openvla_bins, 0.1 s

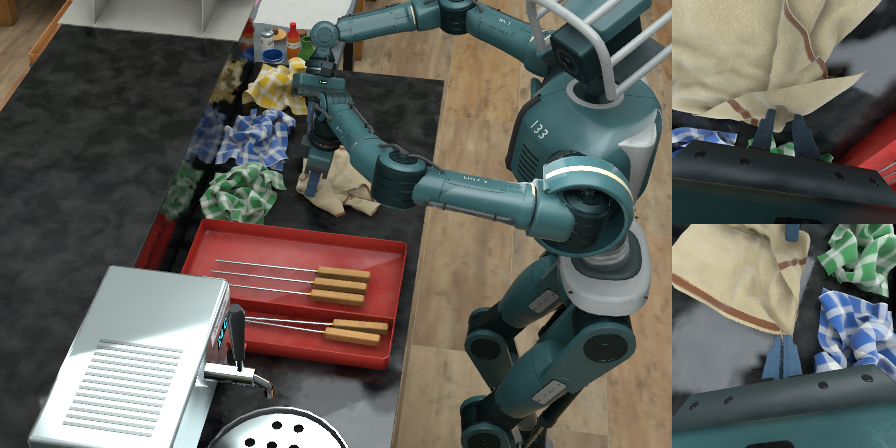R -50 -208 2218, -11 99 8, -91 -7 -41, 2. L -50 -79 2071, -22 70 68, -15 66 -73, 25. Base. Camera 1359, 1 -74 -67

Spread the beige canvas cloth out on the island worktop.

128 128 128 128 128 128 7 128 122 124 128 128 128 81 128 128 128
